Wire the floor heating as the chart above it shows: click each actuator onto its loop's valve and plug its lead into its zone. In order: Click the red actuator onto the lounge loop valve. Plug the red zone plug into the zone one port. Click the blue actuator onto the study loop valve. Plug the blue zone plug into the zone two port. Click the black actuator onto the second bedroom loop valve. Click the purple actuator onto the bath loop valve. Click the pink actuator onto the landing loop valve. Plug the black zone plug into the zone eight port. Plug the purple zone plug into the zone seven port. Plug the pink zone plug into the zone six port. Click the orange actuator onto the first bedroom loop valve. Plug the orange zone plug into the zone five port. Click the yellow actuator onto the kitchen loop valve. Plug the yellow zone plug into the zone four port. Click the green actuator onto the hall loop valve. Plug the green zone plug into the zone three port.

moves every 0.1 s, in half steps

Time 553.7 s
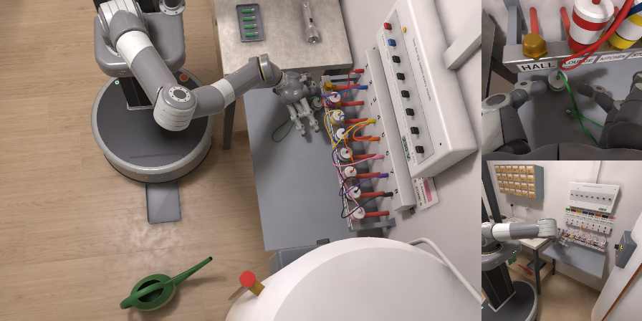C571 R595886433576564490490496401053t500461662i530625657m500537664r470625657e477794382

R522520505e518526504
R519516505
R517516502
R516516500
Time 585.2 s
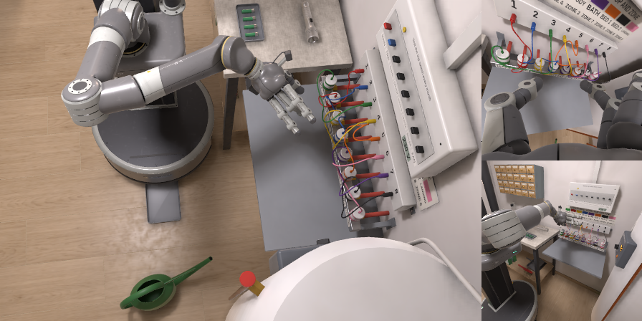C571 R567817401581555480502462407070t500452675i530624657m500546676r470625657e423775376

R450502476533504490500e423558489
R453504479533504490500e424566491
R454502478531506488500e428566496
R454502480529506488500e431560503
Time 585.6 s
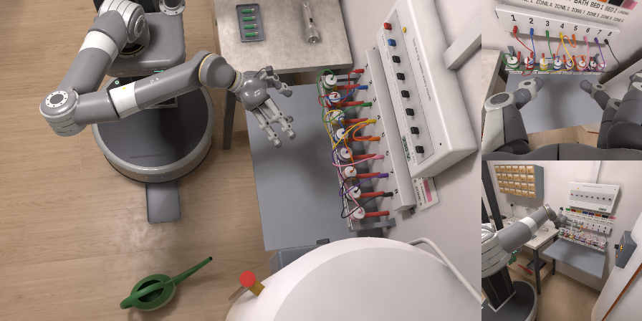C571 R558817397585552488497483402070t500453675i530624657m500546676r470625657e406789374

R457502481527506489500e437558507
R468502485521506491500
R479502489512504493500
R489502496508502497500
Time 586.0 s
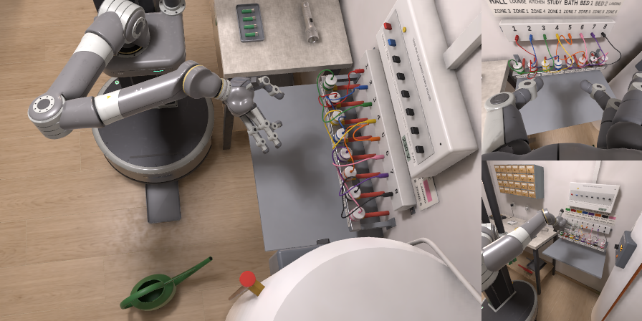C571 R550818394588547493492500400070t500453675i530624657m500546676r470625657e395799376

hold
hold
hold
hold
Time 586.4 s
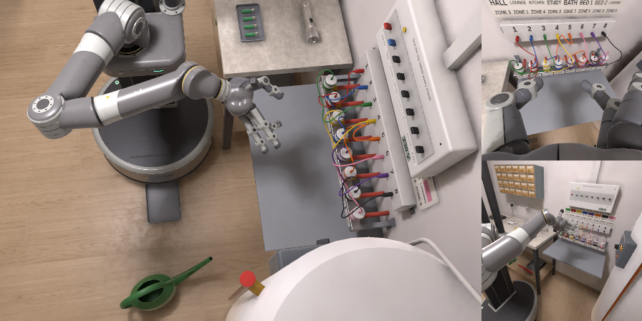C571 R550818394588547493492501400070t500453675i530624657m500546676r470625657e394799376

hold
hold
hold
hold
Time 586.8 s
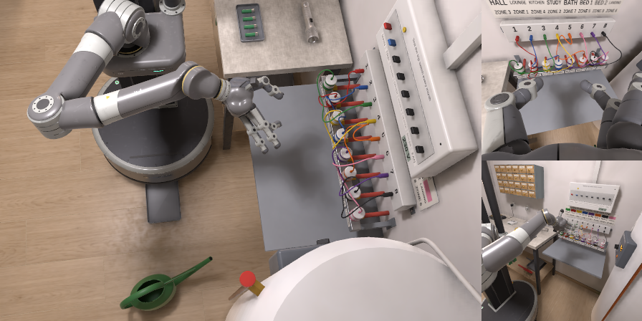C571 R550818394588547493492500400070t500453675i530624657m500546676r470625657e394799376

hold
hold
hold
hold
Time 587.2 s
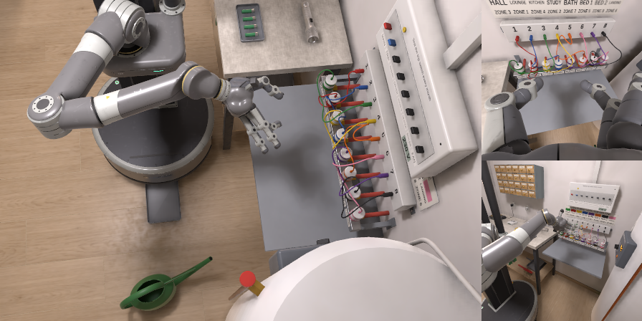C571 R550818394588547493492500400070t500453675i530624657m500546676r470625657e394799376

done
